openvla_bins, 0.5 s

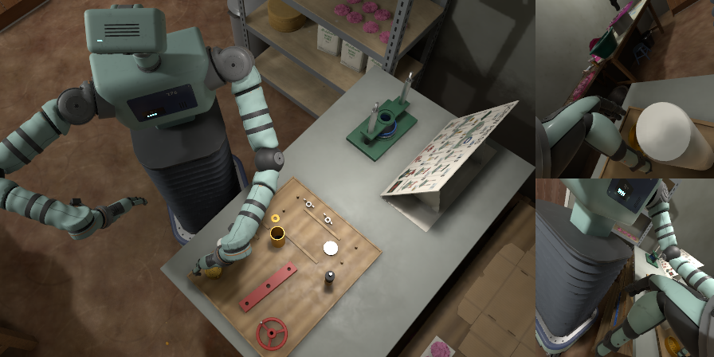R -430 95 1403, -2 20 98, 85 -51 12, 81, tips 13 -10 103, 18 89 104, 3 90 105. L -174 279 1425, 6 44 89, 97 -25 6, 76, tips 13 5 105, 18 -84 106, 4 -83 105. Base. Camera 1447, -6 -45 -89

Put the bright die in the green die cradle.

128 128 128 128 128 128 255 128 128 128 128 128 128 128 128 128 128 135 143 126 128 128 213 128 122 128 128 132 129 128 130 128 128 128 128
